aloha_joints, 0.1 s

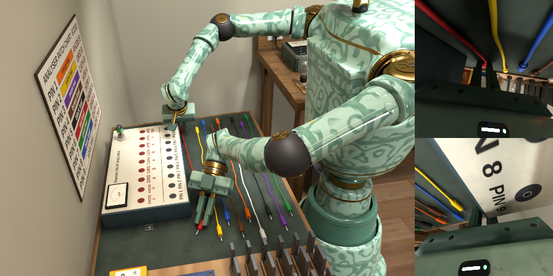R joints 100 19 -123 71 120 -97 -1, 548 -233 15, -5 -41 -91, 99 -12 -1, 10. L joints 86 20 -112 90 90 -130 7, 535 226 15, 38 68 -62, -88 48 -1, 10. Torso joints 327. Base. Camera 576 848 699, -9 -82 -56, -99 15 -6
[1.494, 0.356, -1.949, 1.571, 1.577, -2.272, 0.122, 0.09, 1.738, 0.327, -2.150, 1.246, 2.090, -1.696, -0.017, 0.09, 0.327, 0.000, 0.000, 0.000]

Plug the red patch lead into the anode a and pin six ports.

[1.512, 0.366, -1.941, 1.594, 1.603, -2.280, 0.136, 0.00, 1.756, 0.336, -2.146, 1.268, 2.097, -1.698, 0.001, 0.00, 0.327, 0.000, 0.000, 0.000]
